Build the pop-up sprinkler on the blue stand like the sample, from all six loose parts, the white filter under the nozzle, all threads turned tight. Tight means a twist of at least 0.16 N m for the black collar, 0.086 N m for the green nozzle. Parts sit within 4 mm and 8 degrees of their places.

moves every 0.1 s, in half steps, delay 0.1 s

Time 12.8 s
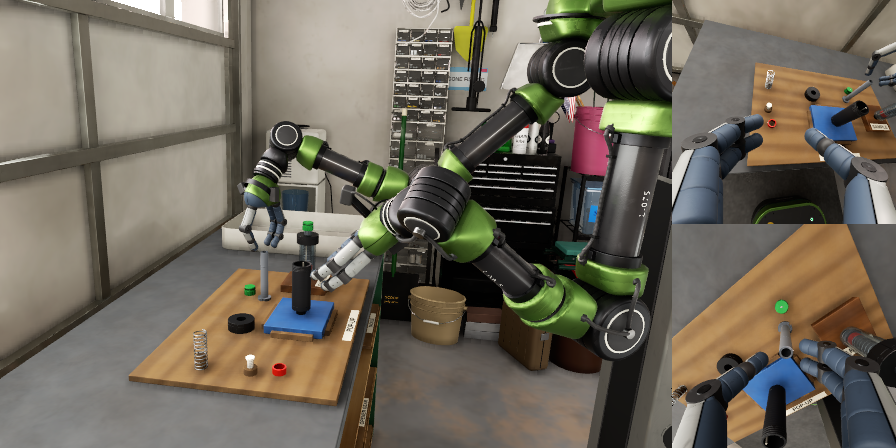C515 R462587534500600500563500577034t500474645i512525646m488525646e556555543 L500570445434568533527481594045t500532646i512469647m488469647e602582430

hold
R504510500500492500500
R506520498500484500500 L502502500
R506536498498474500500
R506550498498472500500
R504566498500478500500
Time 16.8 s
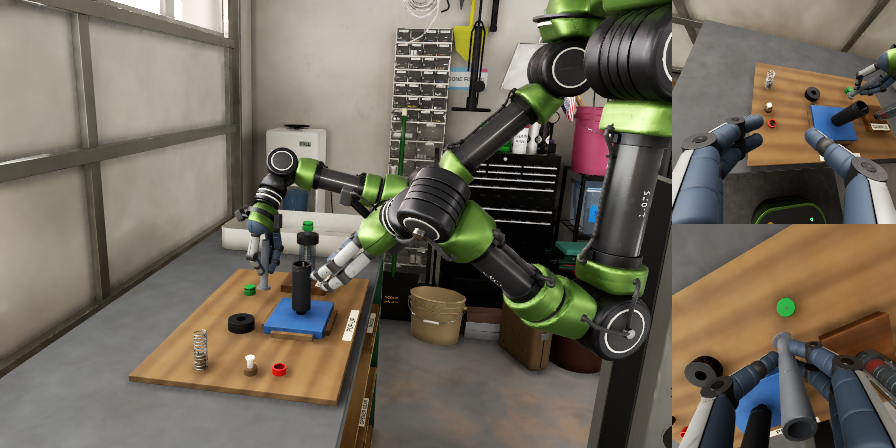C515 R462601534500600500549500587007t500488644i512512646m488511646e557556544 L500570445434568533527481594045t500532646i512469647m488469647e602582430

hold
hold
hold
R510482490500502502500
R521462479502504506500
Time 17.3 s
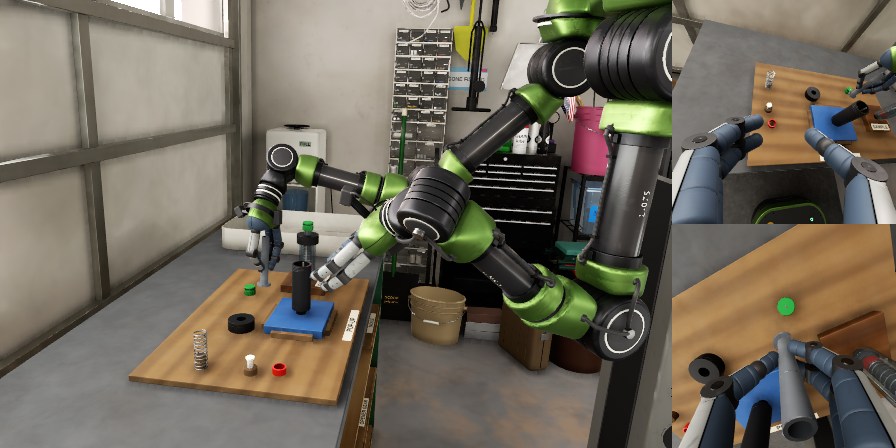C515 R463600534500600500549500587007t500488644i512512646m488511646e557555544 L500570445434568533527481594045t500532646i512469647m488469647e602582430

R535436461504508510500
R546418450506510512500
R554408440506512512500
R556406438508512512500t500513494i500487494m500489495
R558408434508512512500t500515494i500485494m500487495
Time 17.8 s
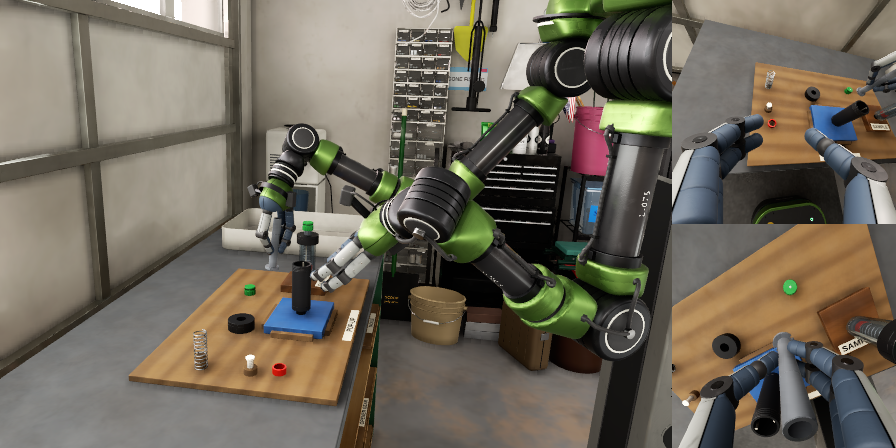C515 R470585525493600504554501584007t500488644i512512646m488511646e563561539 L500570445434568533527481594045t500532646i512469647m488469647e603582430

R561414430506510512500t500516492i500484493m500486494
R567426424505510514500
R571444421505512514500
R565480430504510512500
R552512444504508510500
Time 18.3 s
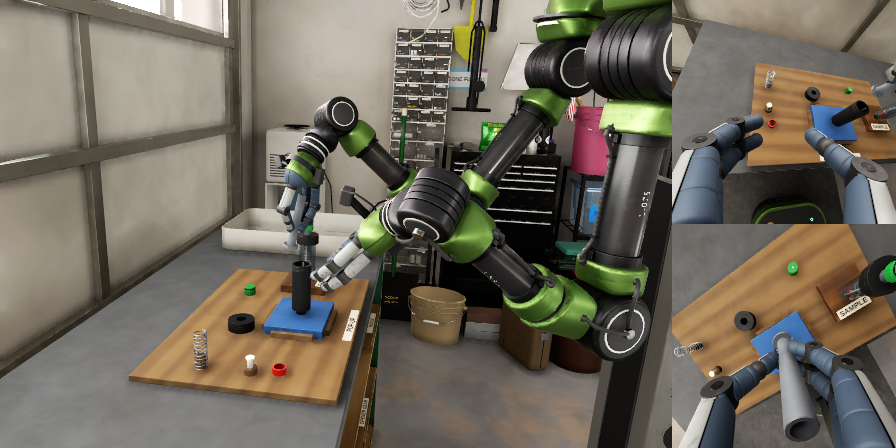C515 R483569510483598509561503579006t500488644i512512646m488511646e571566531 L500570445434568533527481594045t500532646i512469647m488469647e602582430

R533532463502506506500t500510496i500488495m500490496
R521532479502504504500m500491496
R510522492
hold
hold
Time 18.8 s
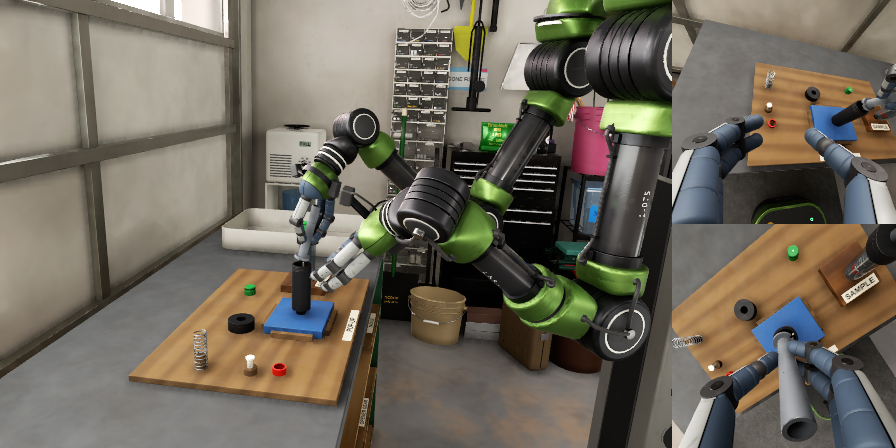C515 R488573503480597511563504577007t500488644i512512646m488511646e579571528 L500570445434568533527481594045t500532646i512469647m488469647e602582430

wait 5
R500506504498504502500
R500512506496508502500
R500516506
R502514504498506502500
R502512502
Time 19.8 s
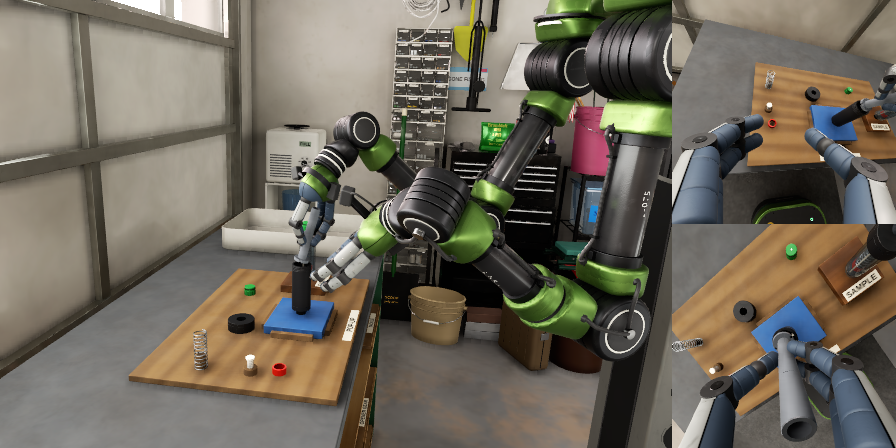C515 R488575504479597510566506575007t500488644i512512646m488511646e580571529 L500570445434568533527481594045t500532646i512469647m488469647e602582430

R502510502
R502506500
R504504500
R506504500
R508504500
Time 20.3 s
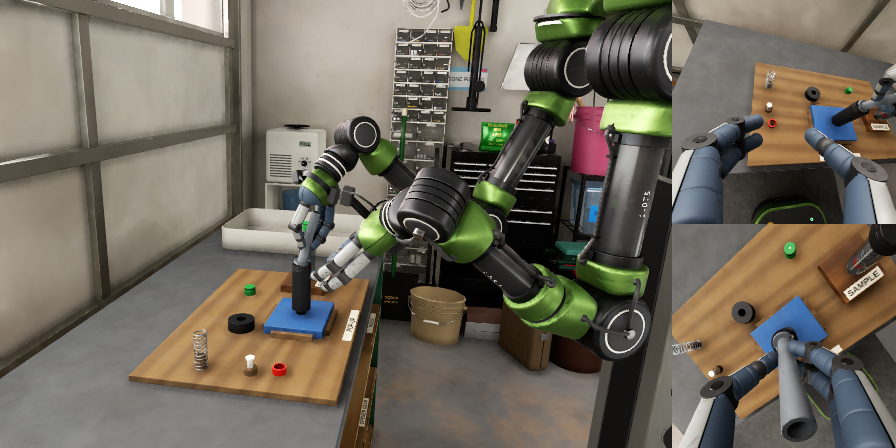C515 R488577504479597511567506574007t500488644i512512646m488511646e582572529 L500570445434568533527481594045t500532646i512469647m488469647e602582430

R504506500498500496500
R500506502498500490500t500511496i500487495m500490496
R492510504497500482500t500513494i500486493m500489495
R486512503495500472500t500515493i500484492m500487494
R482516503493500466500t500516493
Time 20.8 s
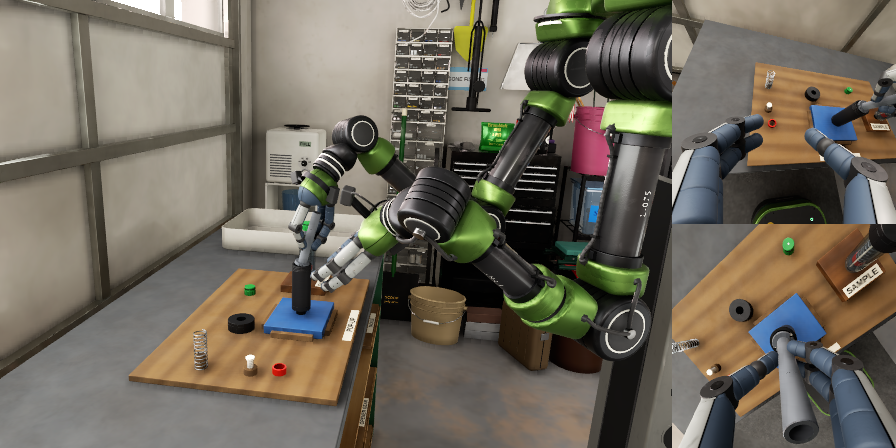C515 R488577504483598510567504574007t500488644i512512646m488511646e580571529 L500570445434568533527481594045t500532646i512469647m488469647e602582430

R482520505493500462500i500484493
R488526506495500472500
R496532504
R502536502
R504536502
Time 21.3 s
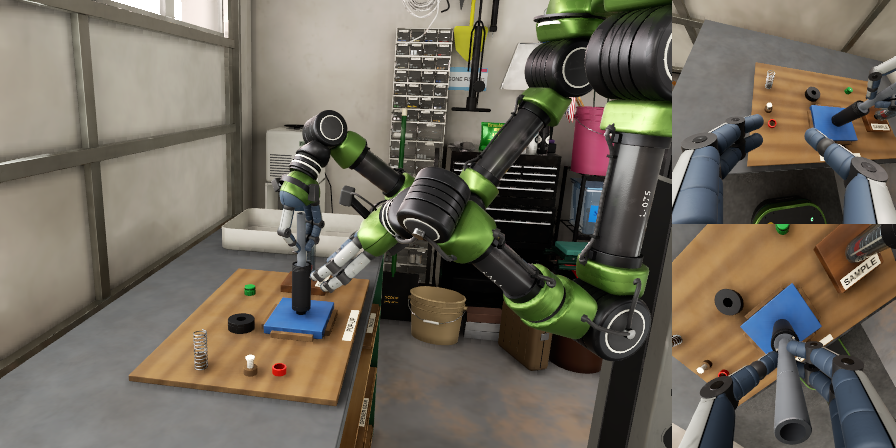C515 R485579504503600506567493574006t500488644i512512645m488510645e569565529 L500570445434568533527481594045t500532646i512469647m488469647e602582430

R504536502
R504532502
R504528502
hold
hold
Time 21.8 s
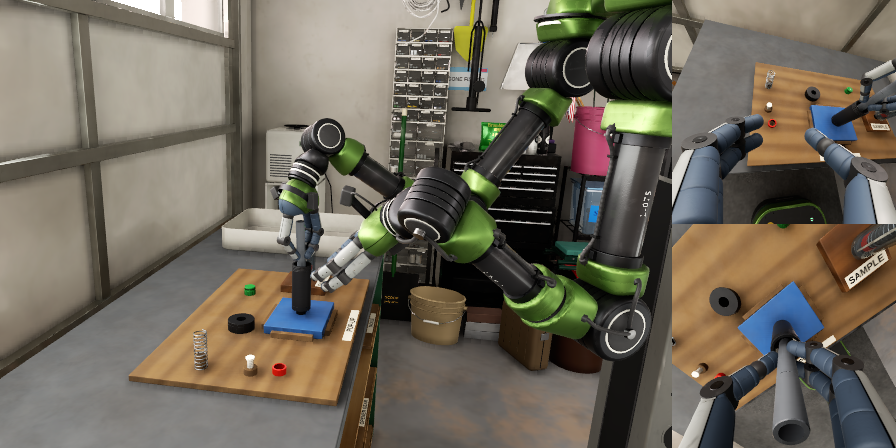C515 R485583504504600506567493574006t500488644i512512645m488510645e570566529 L500570445434568533527481594045t500532646i512469647m488469647e602582430

hold
hold
R504508502500500498500t500508497i500492497m500494498
R504504502t500499500i500499500m500499500
R504502502t500499500i500501500m500502500
R504500502t500498500i500503500m500503500
